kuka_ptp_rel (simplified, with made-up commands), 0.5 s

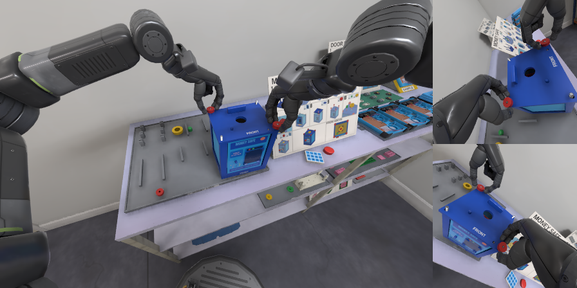R joints 135 38 -103 112 91 -64 48, 485 -74 222, 1 -2 -100, 88 47 0, 26, tips 15 26 124, 24 67 125, 6 67 125, -10 40 66, -22 39 60. L joints 121 46 -92 100 98 -63 16, 534 123 219, 1 -2 -100, -75 66 -2, 25, tips 15 -27 124, 23 -67 126, 6 -67 125, -10 -40 66, -22 -39 59. Torso joints 188. Base. Head 12 38. Camera 156 18 470, 67 16 -73, 20 -98 -3

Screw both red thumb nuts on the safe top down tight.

R: PTP_REL {A1 -0.59, A2 0.19, A3 -0.07, A4 0.05, A5 -0.34, A6 0.60, A7 0.00}
R: GRIP(15.3)
R: SET_thumb({thumb_x 0.1, thumb_y 5.3, thumb_z 0.0})
R: SET_index({index_x 0.3, index_y -6.1, index_z 0.1})
R: SET_middle({middle_x 0.0, middle_y -7.4, middle_z 0.0})
L: PTP_REL {A1 0.08, A2 -0.27, A3 -0.13, A4 0.09, A5 -0.25, A6 -0.31, A7 0.33}
L: GRIP(4.2)
L: SET_thumb({thumb_x -0.1, thumb_y -5.2, thumb_z 0.0})
L: SET_index({index_x -0.1, index_y 8.0, index_z 0.1})
L: SET_middle({middle_x 0.0, middle_y 6.8, middle_z 0.1})
